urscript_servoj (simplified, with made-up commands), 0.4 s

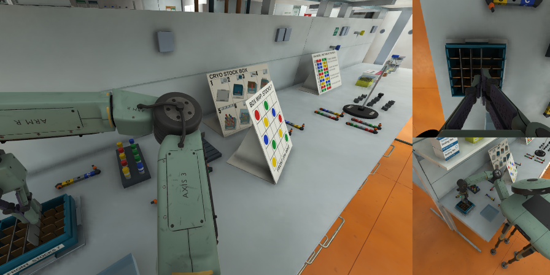R joints 21 115 -75 105 -62 97 74, 576 274 95, 0 0 -100, 26 -97 0, 1. Torso joints 606. Base. Camera 238 -32 452, 76 -29 -57, -36 -93 0
servoj([0.3595, 1.9984, -1.3078, 1.8356, -1.0900, 1.6884, 1.2997])
rq_move(253)
set_torso([0.606])
set_base([0.000, 0.000, 0.0000])

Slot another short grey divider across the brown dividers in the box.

servoj([0.3602, 1.9877, -1.3229, 1.8511, -1.1031, 1.6728, 1.3054])
rq_move(254)
